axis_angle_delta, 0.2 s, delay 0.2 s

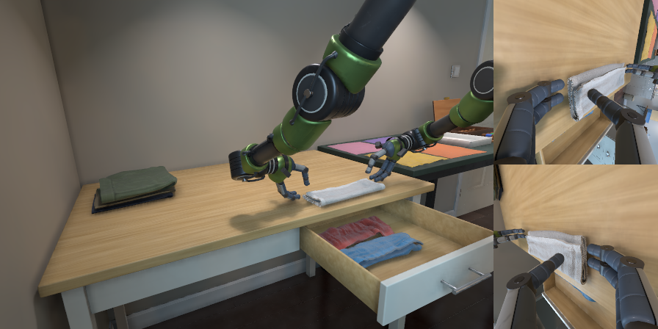R 593 -169 865, 12 69 -72, 10 -73 -68, 34, tips 0 -26 146, 12 25 147, -12 25 147. L 593 145 866, 11 -69 -72, -11 -72 68, 35, tips 0 27 146, 12 -25 147, -12 -25 147. Base. Camera -130 625 1184, 89 -37 -26, -39 -92 -5

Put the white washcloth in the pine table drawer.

right position: -0.5 0.8 1.7; rotation: -0.98 0.20 0.01 8.6; gripper: 5.9; thumb: 0.0 -1.2 0.0; index: 0.0 1.3 0.0; middle: 0.0 1.3 0.0
left position: -0.5 -0.9 1.6; rotation: 0.97 0.21 0.13 8.9; gripper: 6.0; thumb: 0.0 1.2 0.0; index: 0.0 -1.3 0.0; middle: 0.0 -1.3 0.0
base: 0.0 0.0 0.0
